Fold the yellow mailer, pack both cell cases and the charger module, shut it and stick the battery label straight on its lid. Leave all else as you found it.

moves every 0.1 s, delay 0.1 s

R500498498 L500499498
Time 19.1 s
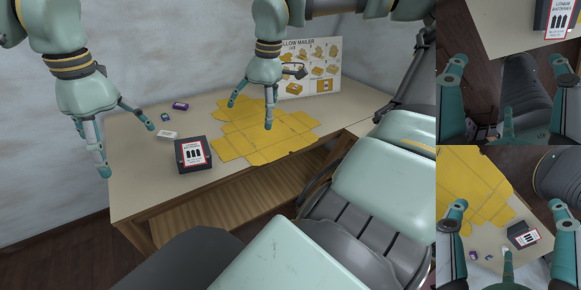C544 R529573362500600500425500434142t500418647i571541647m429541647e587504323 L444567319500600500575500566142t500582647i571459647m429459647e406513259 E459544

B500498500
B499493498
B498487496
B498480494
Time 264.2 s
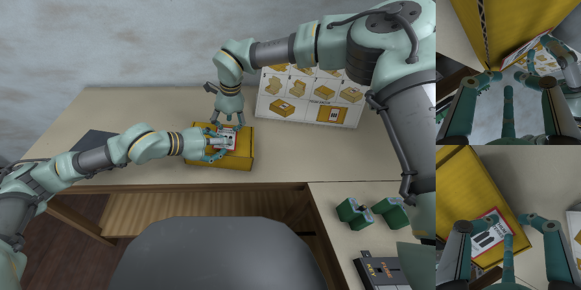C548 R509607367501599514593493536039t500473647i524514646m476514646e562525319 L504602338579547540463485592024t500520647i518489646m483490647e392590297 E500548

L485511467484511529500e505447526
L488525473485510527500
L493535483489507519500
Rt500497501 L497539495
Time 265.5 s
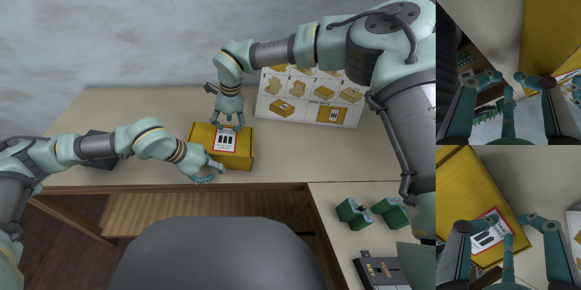C548 R510607367502599514593493536039t500472647i524514646m476514646e562526319 L497618326558579517479494598024t500519646i518490646m483490647e394579304 E500548

R499505484
R499505481 Lt500502501
R500505484m493500502
Rt500496501m492500502
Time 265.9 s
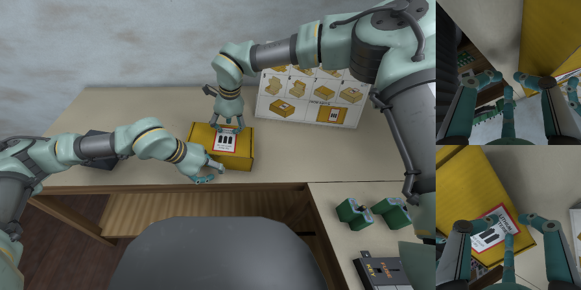C548 R509607363502599515593493536039t500472647i524514646m477515646e563524318 L497618326558579518479494598023t500519646i518490646m483490647e394579304 E500548

Rm492499502
Lt500502500
Rm492499502
Rm492499502
R501505492
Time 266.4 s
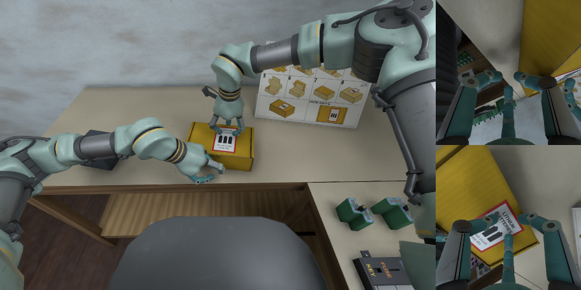C548 R509607362502599514593493536040t500471647i524514646m476514646e564524318 L497618326558579518479494598024t500520646i518490646m483490647e394579304 E500548

R499505483500501500500t500498501e500497499
R498505473
R497505467 Lt500502501
R497505465t500498501m492500502
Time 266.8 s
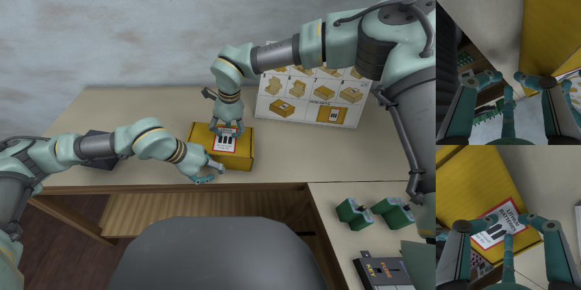C548 R508607358502599515593493536040t500471647i524514646m476514646e564522317 L497618326558579518479494598024t500520646i518490646m483490647e394579304 E500548

R497504467
R498504470
R498504475m492500502
hold
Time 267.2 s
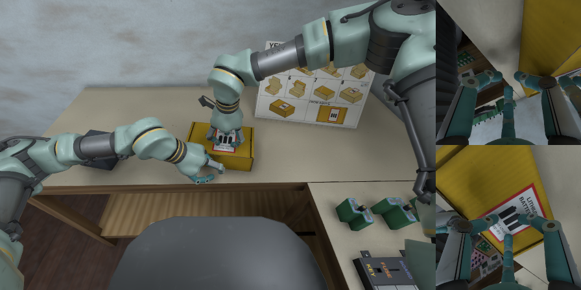C548 R507608348502599515593493536040t500472647i524514646m476514646e565519316 L497618326558579518479494598024t500520647i518490646m483490647e394579304 E500548

R501503496t500498501
R503503508
R505503519m492500503
R506503528
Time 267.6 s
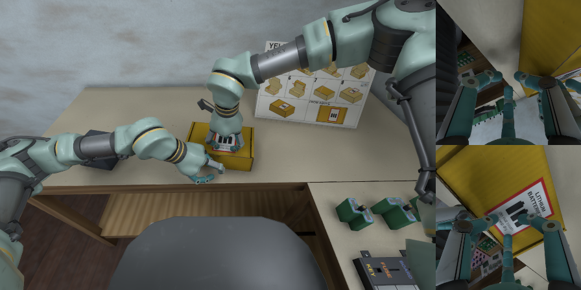C548 R506608346502599515593493536041t500471647i524514646m475513646e565519316 L497618326558579518479494598024t500520647i518490646m483490647e394579304 E500548

R507504534m497501502 Lt500501500
R507505536t500501499m502506502
R508505536t500502499m505507502
R507505534m507509502 Lt500500499
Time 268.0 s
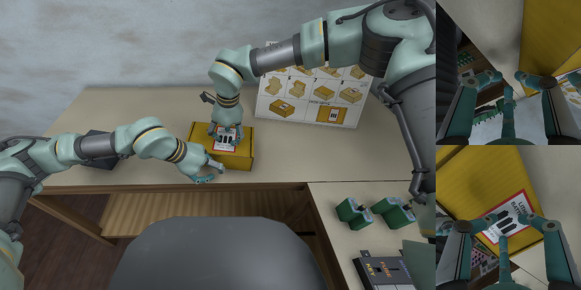C548 R508607356502599513593493535046t500470647i524514646m465507647e564522318 L497618326559579517480494598025t500521647i518490646m483490647e394579304 E500548

R507505531m508509501
R506506526m508509501
R506506521m508508501 Lt500499500
R505505514
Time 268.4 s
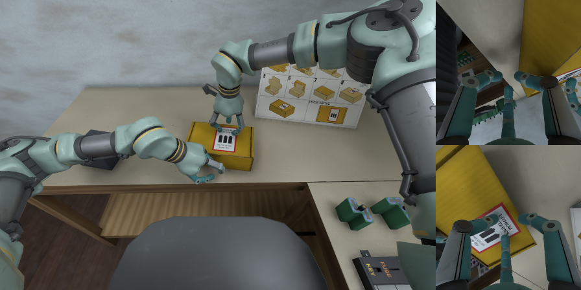C548 R509607365502599513593493535042t500472647i524514646m470510647e561525319 L497618326559579517480494598024t500521646i518490646m483490647e394579304 E500548

Rm506507501
R503505504m504508501
hold
hold
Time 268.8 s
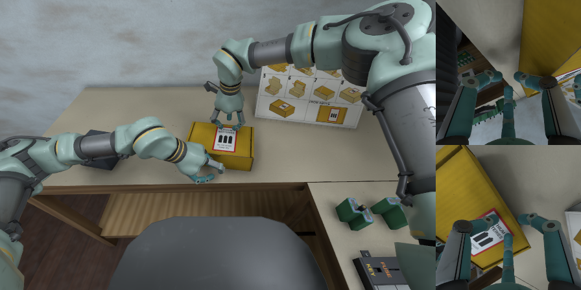C548 R510607369502599513593494536038t500473646i524514646m478514646e561526319 L497618326559579517480494598024t500520646i518490646m483490647e394579304 E500548

Rm499505502
Rt500499501
R504493500m498504502 L492489499
R506477499m497504502 L479474497
R515466488501502501500 L467461497
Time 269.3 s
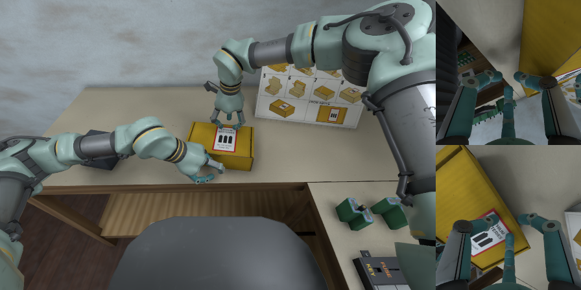C548 R510607369502599514593494536039t500472647i524514646m479516647e561526319 L497617326559579517480494598024t500520646i518490646m483490647e394578304 E500548

R526461472501504504500m498497500 L460454495
R537466458501506506500m499496499 L451454500498499502500
R544472451500507507500m499496498 L443456509496498504500
R547477450500507507500 L436459518494497506500
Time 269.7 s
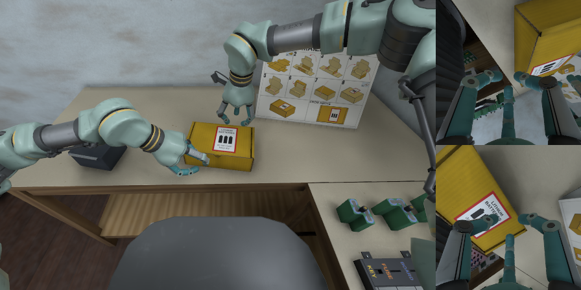C548 R517596362499599515595496532041t500472647i524514646m476517648e572517313 L484604325558579517479494598024t500520646i518490646m483490647e383569297 E500548

R547479449500507507500 L432461523494496506500e473464473
R547479449500507507500m500499500 L446469518495497505500
R546479449500507507500e561492457 L468481509
R536483460499506505500 L488491502
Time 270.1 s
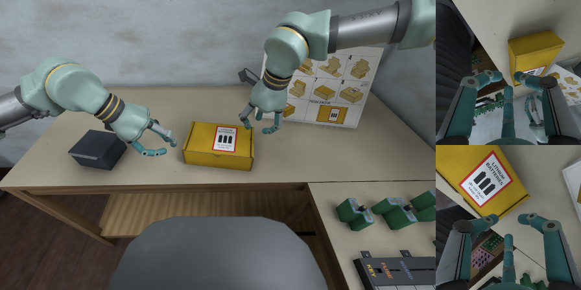C548 R532589346492598516597504524040t500472647i524514646m476514646e595511302 L462591332552584514475499597024t500520646i518490646m483490647e373557288 E500548

R522490476 L498497500
hold
hold
R500499499500500500500
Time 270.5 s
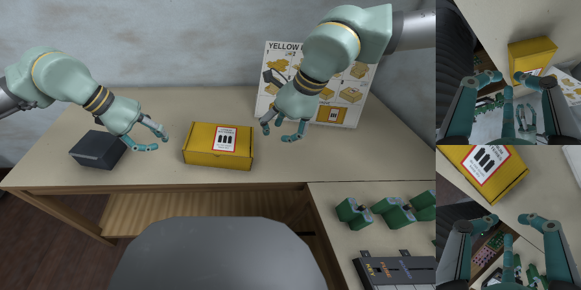C548 R540585336488598516598508519040t500472647i524514646m476514646e606510293 L459590333551585513475500597024t500520646i518490646m483490647e371555287 E500548

R500499499
hold
hold
hold
